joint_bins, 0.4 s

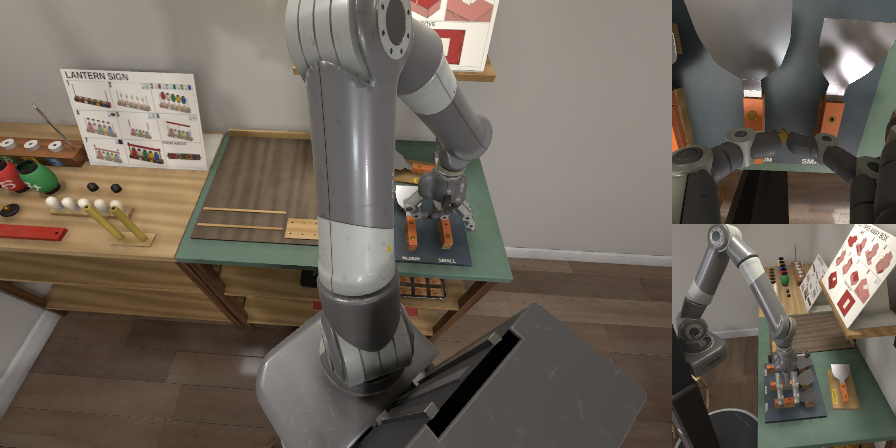R joints 22 28 -55 125 21 50 20, 209 -398 88, 0 0 -100, -69 -73 0, 4, tips 0 -15 158, 30 113 167, 0 13 160, -30 111 167. Torso joints 734. Base. Head -40 56. Camera -5 111 771, 43 -36 -83, -64 -77 0

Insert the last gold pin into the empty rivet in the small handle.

166 144 142 110 138 133 99 3 128 128 128 128 128 128 128 128 128 128 128 128 128 128 128 128 128 128
